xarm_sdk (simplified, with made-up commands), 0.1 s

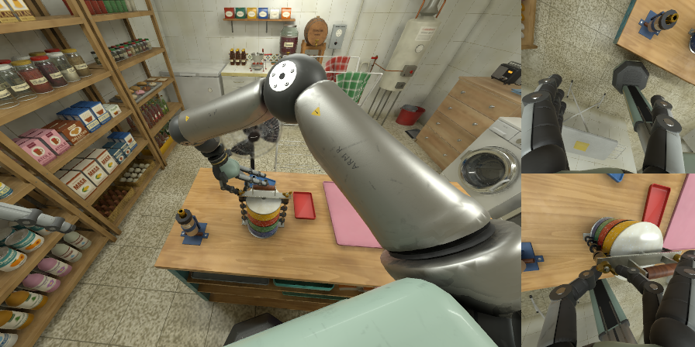R 556 -62 250, -12 -32 -94, -18 -92 34, 19, tips 0 -18 146, 23 101 130, 0 18 147, -23 103 129. L 392 371 447, 0 0 -100, 0 -100 0, 126, tips 0 76 145, 23 -74 147, 0 -74 147, -23 -74 147. Base. Head -16 45. Camera 133 -20 755, 68 -20 -71, -28 -96 0
right.set_servo_cartesian([555.8, -61.6, 250.4, 160.0, 2.9, -11.9])
right.set_gripper_position(126)
right.move_thumb(0.0, -18.4, 145.6)
right.move_index(23.0, 101.4, 130.4)
right.move_middle(0.0, 18.0, 146.9)
right.move_ring(-23.0, 102.9, 128.9)
left.set_servo_cartesian([392.5, 371.3, 446.6, 179.9, 0.1, 0.0])
left.set_gripper_position(850)
left.move_thumb(0.0, 75.7, 144.9)
left.move_index(23.0, -74.1, 146.5)
left.move_middle(0.0, -74.1, 146.5)
left.move_ring(-23.0, -74.1, 146.5)
base.move(0.0, 0.0, 0.0)
head.move(-16.1, 45.0)

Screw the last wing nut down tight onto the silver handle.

right.set_servo_cartesian([555.6, -61.7, 250.6, 159.8, -2.7, -26.9])
right.set_gripper_position(115)
right.move_thumb(0.0, -18.3, 145.1)
right.move_index(23.0, 103.1, 128.7)
right.move_middle(0.0, 17.4, 146.9)
right.move_ring(-23.0, 102.4, 128.8)
left.set_servo_cartesian([392.0, 371.6, 446.3, 180.0, 0.1, 0.0])
base.move(0.1, 0.1, 0.0)
head.move(-16.0, 45.0)
